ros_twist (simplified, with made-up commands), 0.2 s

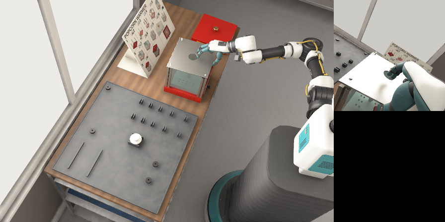R 515 -422 241, 35 11 -93, 94 -12 33, 72, tips 16 3 124, 24 90 125, 6 90 125, -10 40 66, -21 39 59. Base. Camera 576 735 1583, 4 -52 -86, -97 -21 8

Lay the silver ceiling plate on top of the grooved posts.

twist: {linear: {x: 0.000, y: 0.003, z: -0.015}, angular: {x: 0.00, y: 0.00, z: 0.00}}
gripper: {position: 0.057}
thumb: {thumb_x: 0.000, thumb_y: 0.000, thumb_z: 0.000}
index: {index_x: 0.000, index_y: 0.000, index_z: 0.000}
middle: {middle_x: 0.000, middle_y: 0.000, middle_z: 0.000}
ring: {ring_x: 0.000, ring_y: 0.000, ring_z: 0.000}
little: {little_x: 0.000, little_y: 0.000, little_z: 0.000}
cmd_vel: {linear: {x: 0.000, y: 0.000}, angular: {z: 0.00}}
